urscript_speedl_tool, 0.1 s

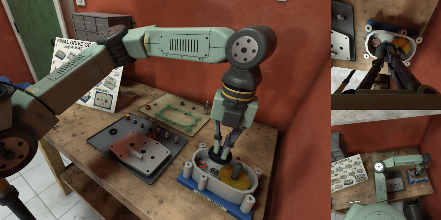R 153 305 307, 0 100 -1, 92 0 -39, 7. Base. Camera 432, 2 54 84, 100 -4 0

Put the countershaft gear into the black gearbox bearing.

speedl(in_tool([-0.001, 0.000, 0.030, 0.00, 0.00, 0.00]), a=5)
rq_move(255)
set_base([0.000, 0.000, 0.00])
